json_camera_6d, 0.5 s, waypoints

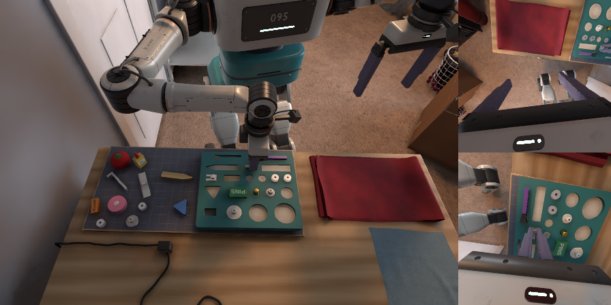R 72 33 762, 1 56 83, -2 83 -56, 11. L 394 -170 660, 0 56 83, -97 19 -13, 128. Camera 702, 0 -56 -83
{"right": {"position": [0.072, 0.033, 0.762], "rotation": [1.000, 0.009, -0.014, -0.015, 0.829, -0.559], "gripper": 0.011}, "left": {"position": [0.394, -0.170, 0.660], "rotation": [0.230, 0.806, -0.545, -0.973, 0.192, -0.127], "gripper": 0.128}}

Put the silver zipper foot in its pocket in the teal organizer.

{"right": {"position": [0.072, 0.036, 0.767], "rotation": [1.000, 0.008, -0.013, -0.013, 0.829, -0.559], "gripper": 0.007}, "left": {"position": [0.394, -0.170, 0.660], "rotation": [0.230, 0.807, -0.545, -0.973, 0.192, -0.127], "gripper": 0.128}}
